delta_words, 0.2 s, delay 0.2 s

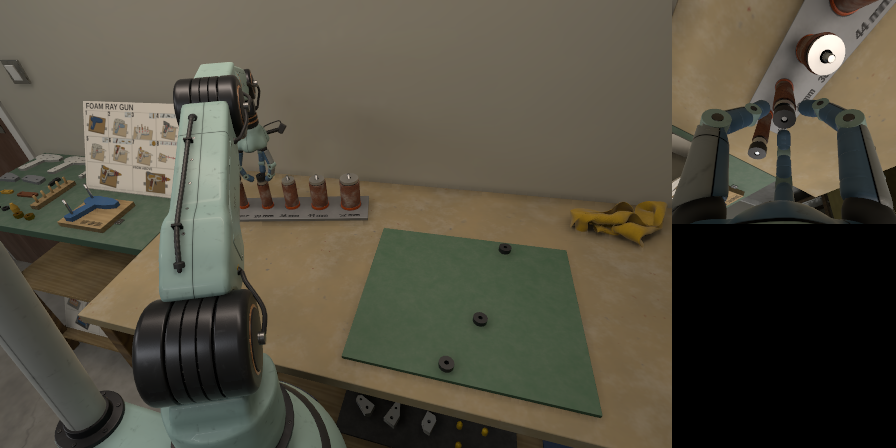R -267 540 936, 0 100 0, -5 0 -100, 39, tips 0 -27 147, 24 14 147, -24 13 146. Base. Camera 664, -6 62 78, 100 9 0

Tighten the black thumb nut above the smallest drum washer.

R right 0 tipaway 0 close 10t500506500i496497500m504498500 B500500500
